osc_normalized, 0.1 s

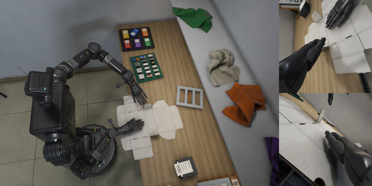R 437 -16 765, 42 10 -90, 87 24 43, 31, tips 56 103 75, 27 143 97, 4 154 102, -17 145 98, -40 123 85. L 501 209 910, 16 26 -95, -39 90 18, 29, tips 56 -104 74, 27 -143 97, 4 -153 102, -18 -145 97, -40 -123 85. Base. Camera 363 -472 2234, 11 46 -88, 98 -17 3

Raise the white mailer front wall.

[-0.019, -0.034, 0.048, -0.052, 0.088, 0.134, 0.36, 0.000, 0.000, 0.000, 0.000, 0.000, 0.000, 0.000, 0.006, -0.008, 0.000, 0.000, 0.000, 0.000, 0.000, 0.000, -0.126, -0.033, -0.048, -0.037, 0.048, 0.080, 0.39, 0.000, 0.000, 0.000, 0.000, 0.000, 0.000, 0.000, 0.000, 0.000, 0.000, 0.000, 0.000, 0.000, 0.000, 0.000, 0.000, 0.000, 0.000]
